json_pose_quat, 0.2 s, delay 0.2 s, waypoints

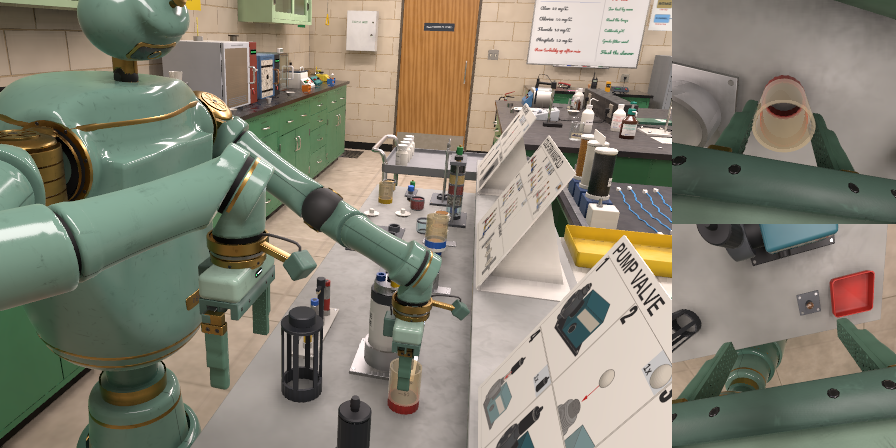R 360 -258 277, 0 1 -100, 0 -100 -1, 110. L 532 57 69, 0 0 -100, 2 -100 0, 57. Base. Camera 609 -786 645, -23 91 -33, 97 26 3
{"right": {"position": [0.360, -0.258, 0.277], "rotation": [0.003, -1.000, 0.000, -0.001], "gripper": 0.110}, "left": {"position": [0.532, 0.057, 0.069], "rotation": [0.002, -1.000, -0.009, 0.002], "gripper": 0.057}, "base": [0.000, 0.000, 0.000]}

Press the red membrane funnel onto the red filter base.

{"right": {"rotation": [0.000, -1.000, 0.000, 0.000]}, "left": {"position": [0.532, 0.056, 0.082], "rotation": [0.001, -1.000, -0.007, -0.001], "gripper": 0.047}, "base": [0.000, 0.001, -0.001]}
